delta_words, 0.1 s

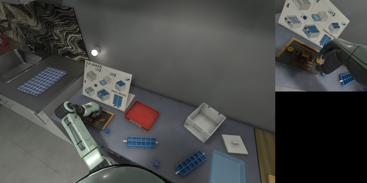R -292 757 478, 0 100 0, 57 0 82, 34, tips 19 29 149, 30 82 150, 8 83 150, -13 48 80. Base. Head -18 47. Camera 881, 0 73 68, 100 0 0

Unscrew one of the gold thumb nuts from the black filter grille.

R right 11 down 8 away 6 cw 9 open 1t500500500i500500500m500500500r500500500 B500500500 E501500
